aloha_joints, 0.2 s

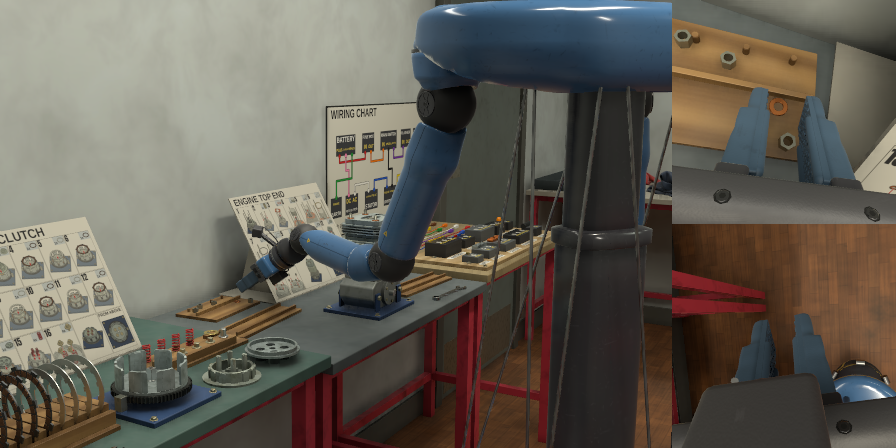R joints 32 -14 143 1 -98 20, 365 -390 924, 44 -26 -86, -74 -65 -18, 17. L joints 13 19 76 -25 -47 -142, 688 431 839, 65 47 -59, 64 -77 9, 25. Torso joints 642. Base. Camera -1344 1064 1349, 90 -39 -17, -40 -92 0
[0.233, 0.339, 1.334, -0.437, -0.824, -2.484, 0.27, 0.556, -0.247, 2.491, 0.009, -1.703, 0.347, 0.19, 0.642, 0.000, 0.000, 0.000]

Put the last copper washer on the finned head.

[0.233, 0.338, 1.315, -0.452, -0.785, -2.562, 0.27, 0.556, -0.247, 2.491, 0.009, -1.703, 0.347, 0.19, 0.642, 0.000, 0.000, 0.000]
